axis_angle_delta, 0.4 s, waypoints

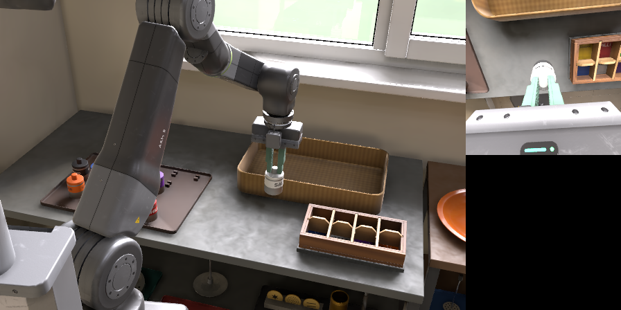R 545 -273 176, 0 1 -100, -19 -98 -1, 14. Base. Camera -540 -289 858, 85 9 -51, 11 -99 0

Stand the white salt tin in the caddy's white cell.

position: -5.8 -13.4 -1.1; rotation: -0.95 0.27 -0.16 0.2; gripper: 0.0
base: 0.0 0.0 0.0
